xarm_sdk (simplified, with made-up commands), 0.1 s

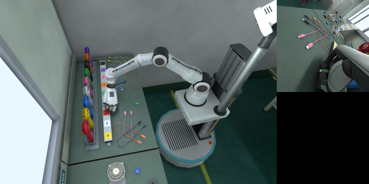R 715 -128 6, 27 3 -96, 5 100 4, 0, tips 22 52 154, 26 80 157, 9 64 90, -14 61 80, -31 59 73. Base. Camera 675 661 1137, -15 -62 -77, -97 24 -1
arm.set_servo_cartesian([714.9, -128.3, 5.9, 177.4, 15.5, 176.4])
arm.set_gripper_position(0)
arm.move_thumb(21.9, 52.0, 154.1)
arm.move_index(25.7, 80.2, 157.2)
arm.move_middle(9.1, 63.9, 89.6)
arm.move_ring(-14.1, 60.9, 79.9)
arm.move_little(-31.3, 59.2, 72.7)
base.move(0.0, 0.0, 0.0)

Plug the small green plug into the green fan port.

arm.set_servo_cartesian([715.9, -128.6, 1.9, 177.5, 15.7, 176.4])
arm.set_gripper_position(1)
arm.move_thumb(23.2, 58.9, 151.3)
arm.move_index(26.8, 72.4, 153.2)
arm.move_middle(9.1, 63.9, 88.7)
arm.move_ring(-14.3, 61.0, 80.1)
arm.move_little(-30.3, 59.3, 72.8)
base.move(0.2, -0.1, 0.0)
